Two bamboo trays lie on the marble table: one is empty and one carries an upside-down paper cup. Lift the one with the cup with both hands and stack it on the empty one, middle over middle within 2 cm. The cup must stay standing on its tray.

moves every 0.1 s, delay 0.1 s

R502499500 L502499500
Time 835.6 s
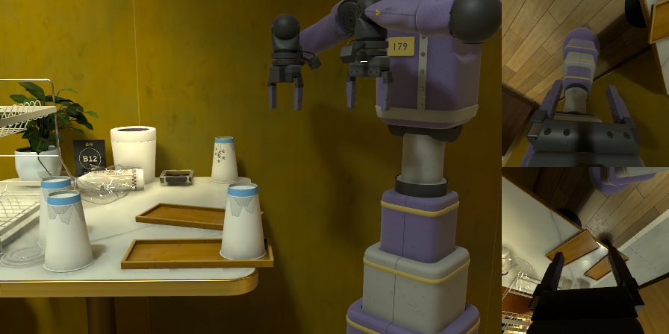C512 R521531568500600500572500430068e533496621 L559526517500600500428500570068e592485472

Re499502498
Re502510496
R501499501500500500460e503514495 L501500500500500500460
R496501496500496501460 L498502496500501501460
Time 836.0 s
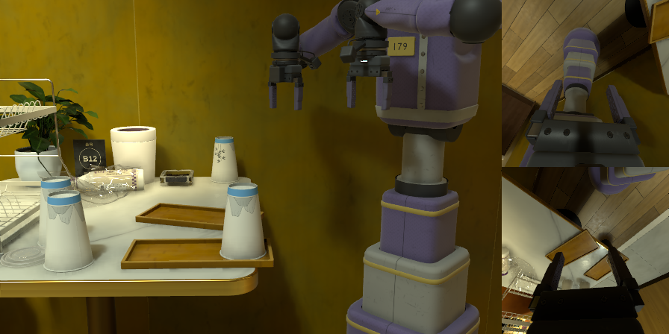C512 R521531568501600500572500430068e533498620 L559526517500600500428500570068e592485472

R489503489500489502460e482483494 L492503490500504503460
R483505482500483502460e474471491 L487506485500506505460
R479508479500479502473e473473485 L483509481499507506473
R476509478500477503500e480496480 L482511479499507506500
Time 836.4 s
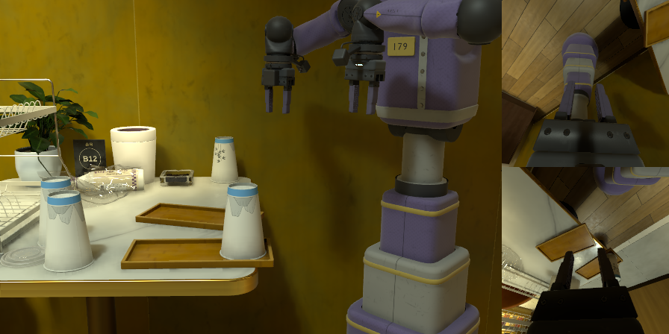C512 R515534562499600501584501445029e527493617 L554529512495600500433497574024e594485471

R471513474500474504500e487522471 L478515476499508507500
R468517469501469504500e490532462 L475520473499510509500
R466520466502466504500 L473524471498511509500
R466522465502466505500 L473526471497511509500
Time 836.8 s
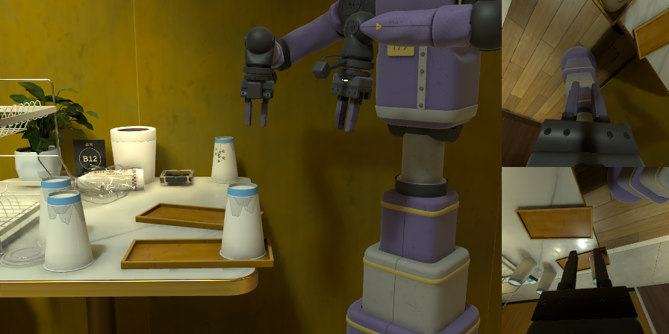C512 R501541550494600501599506485024e520499605 L543537501485599500444491583018e597488470

R467524467502467505500 L474527472497510510500
R469525468502467505500 L475528473497510510500
R472524471502469505500 L477527476497510509500
R476522475503472505500 L480524480497509508500
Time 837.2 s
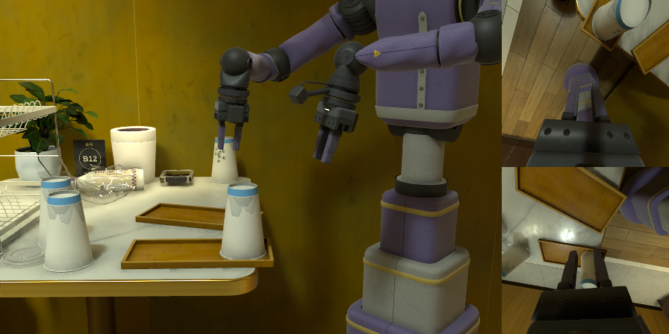C512 R488550537490599501595510528024e517505588 L533548490474596500457489590018e598493471

R482517481502478504500 L486519485497507506500
R488511487501485503500 L491513490498504505500
R495505494500492502500 L496506496499502503500
L500501499
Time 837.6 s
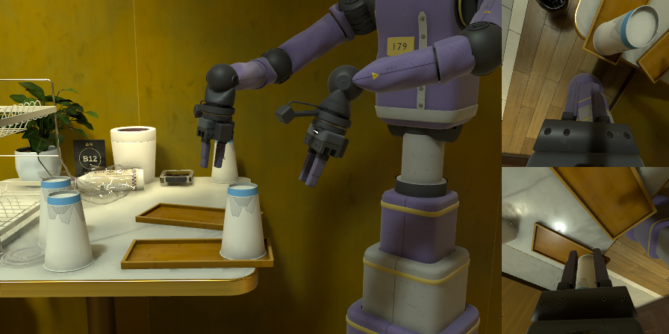C512 R478559528485599500580512559024e517506576 L525557482465594499468489594018e596497474

R502499500500500501500
hold
hold
hold
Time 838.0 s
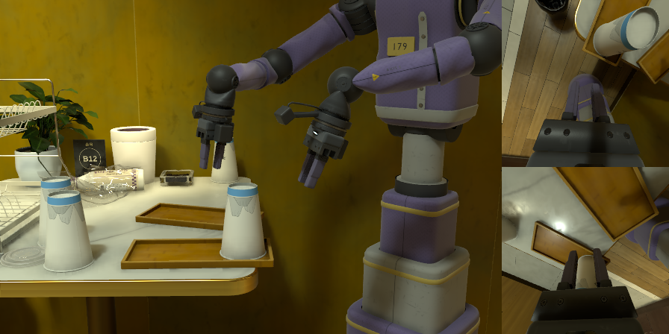C512 R478559528484599500579512560024e517506575 L525557482465594499469489594018e596498474

hold
R503498501 L503498501
R504498501 L504498502
hold
hold
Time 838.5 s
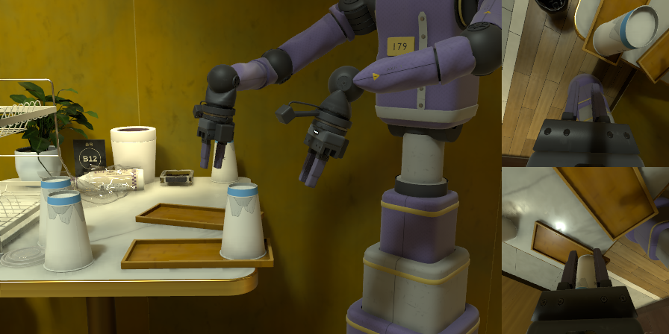C512 R479559528484599500579513560024e517506575 L525557483465594499469489594018e596497474

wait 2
R502498500
Re499502497 L502498500e498499499
R502498501 Le498501498
Re498505498 Le498503498
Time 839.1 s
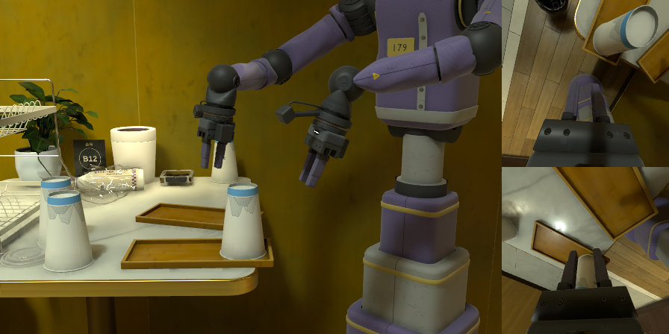C512 R479559528484599500579513560024e517506576 L525557482465594499469489594018e596497474

Re498505498 Le498504498
Re497507498 Le499506498
Re497508498 Le499507498
Re497509498 Le499507497
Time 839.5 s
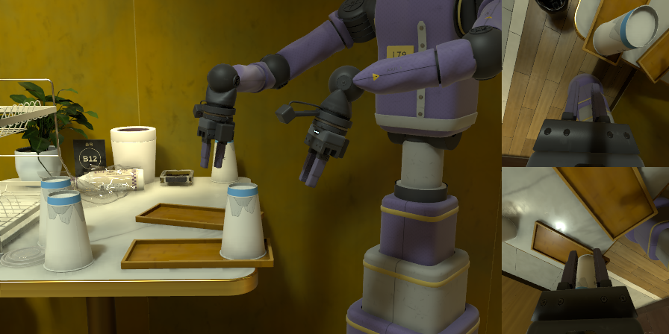C512 R479559528484599500579513560024e516509577 L525557482465594499469489594018e596499472

Re496510498 Le499508497
R502498500e496511498 Le498509496
Re496512497 Le498509496
Re496512497 Le498510496
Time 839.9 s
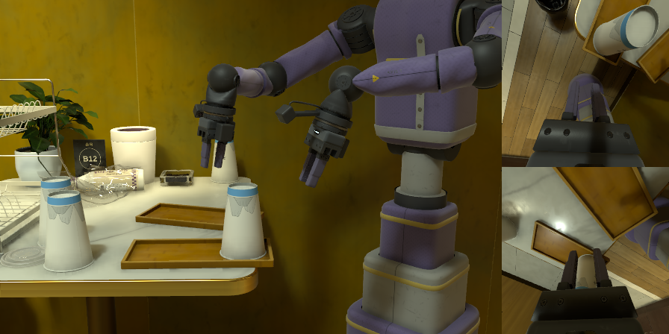C512 R479558528484599500579513560024e514513578 L525557482465593499469489594018e596502470

Re495513497 Le498511496
Re495514497 Le498511496
Re495514496 Le498512496
Re495514496 Le497512497
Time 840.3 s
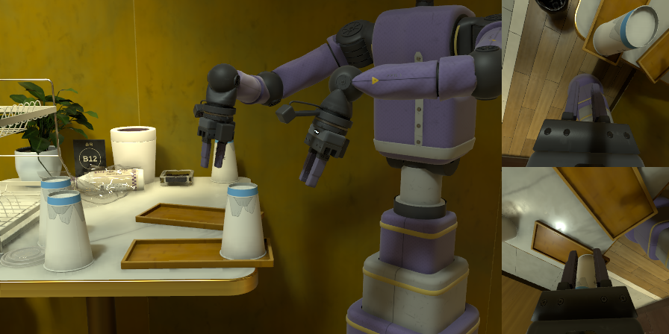C512 R479558528484599500579513560024e512519578 L525557482465593499469489594018e597507468

Re495514495 Le497512497
Re495514495 Le497511497
Re495514494 L502499500e497512497
Re495514494 Le497512497
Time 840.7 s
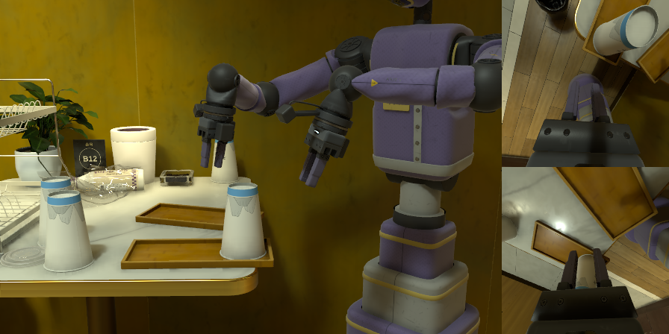C512 R479558528484599500579513560024e510525578 L525556482464593499469489594018e596512466

Re495514494 Le496512498
Re495514493 Le496512498
Re495513493 Le496512498
Re494509495 Le495512498
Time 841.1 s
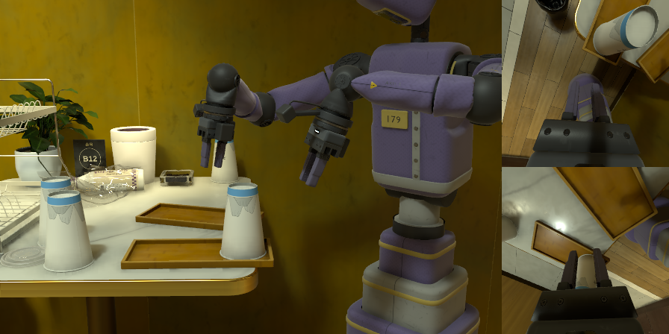C512 R479558528484599500579513560024e508532576 L525556482464593499469489594018e595517464

Re493505497 Le495512498
Re493503498 Le495512499
Re494502499 Le495511499
Re494502498 Le495511499
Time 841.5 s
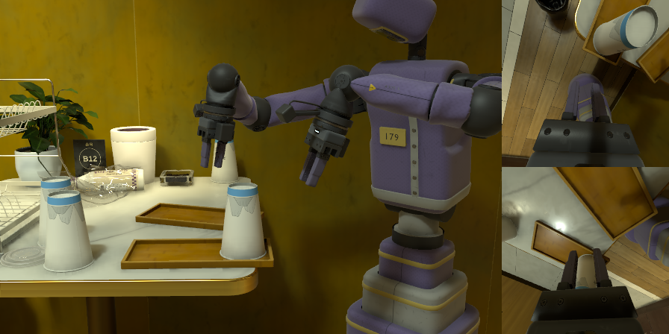C512 R479558528484599500579513560024e505535576 L525556482465594499469489594018e594522463

Re495503497 L501500500e495512499
Re496504497 Le495511499
Re496504497 Le495510499
R502500500e497503497 Le495510500
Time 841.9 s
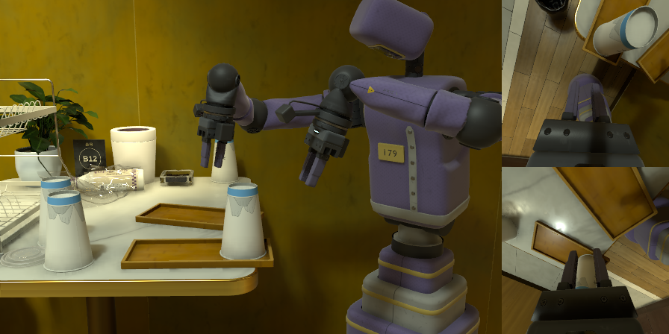C512 R479558528484599500579513560024e503536576 L525556482464593499469489594018e593526462

Re498502497 L502500500e496508500
R502500501e498501497 Le497507500
Re498502497 Le497506501
R501500500e499502497 Le496505501
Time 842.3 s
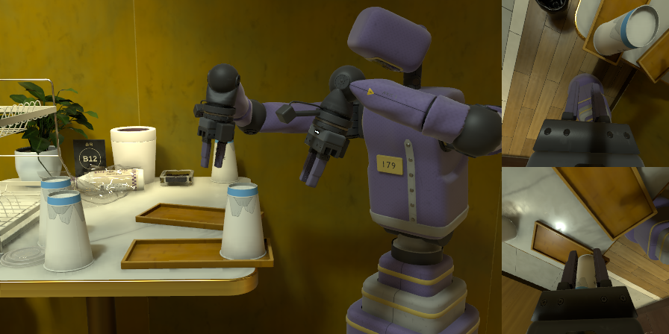C512 R479559528484599500579513560024e502536576 L525557482465594499469489594018e592529462

hold
Re499501497 L501501501e497504501
R502500500
L502500500
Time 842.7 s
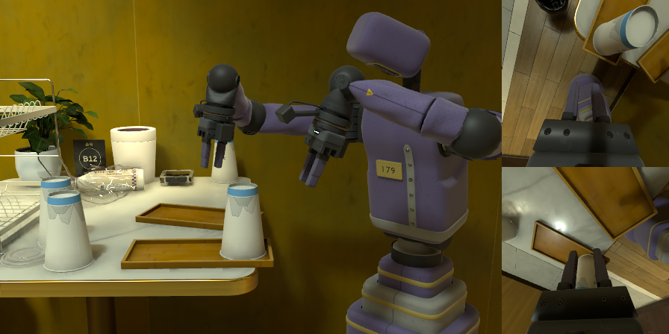C512 R479559528484599500579513560024e501537576 L525557483465594499469489594018e591531462

hold
hold
hold
R497505495501494501500 L497506496499502502500
R492511490502487501500e500499492 L492512492498504504500
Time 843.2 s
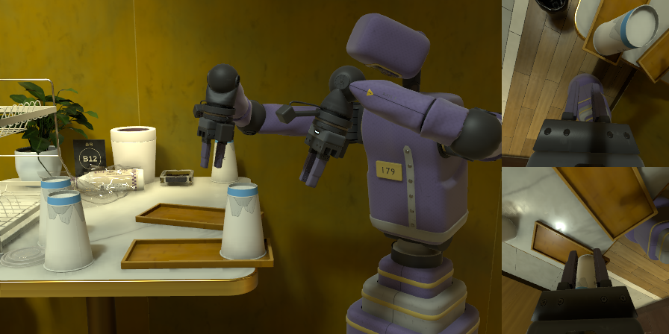C512 R479559528484599500579513560024e501537576 L525557483465593499469489594018e591531462

R487516486503481502500e500496490 L489517488497505505500
R484519483504477503500e500497486 L487521487497507506500
R484520482505474504500 L486524487496508507500
R485520483505473504500 L486523487496508508500
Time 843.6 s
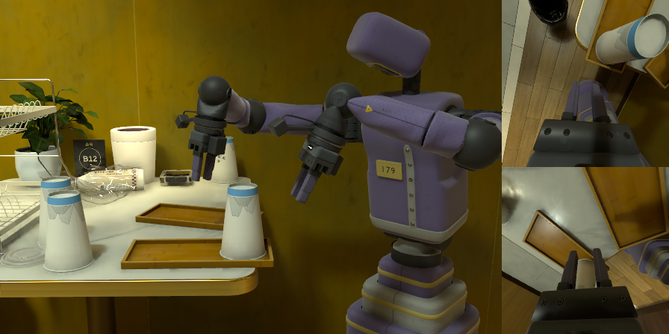C512 R473566522482598500560511579024e501536572 L520564478458591499477491597018e591536461

R487520484505472504500 L488521489495508508500
R489519486506472504500 L489520491495508507500
R493517489505474504500 L491518494495507507500
R496515491505477504500 L493515497496506507500
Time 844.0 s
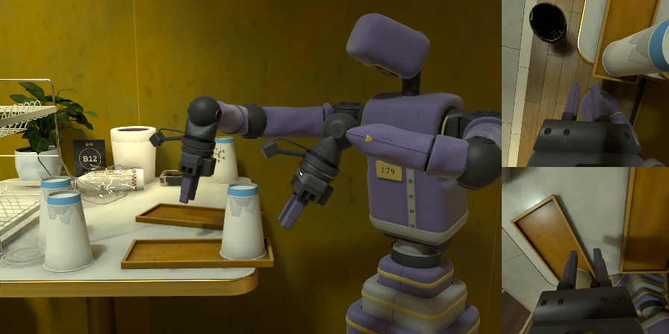C512 R466575515478597500522505597024e501538565 L514574473449586499490496599018e592543461

R498513493503485503500 L495513499497504505500
R500511494501493501500 L497513500498502502500
R502507497501497501500 L499507501
hold
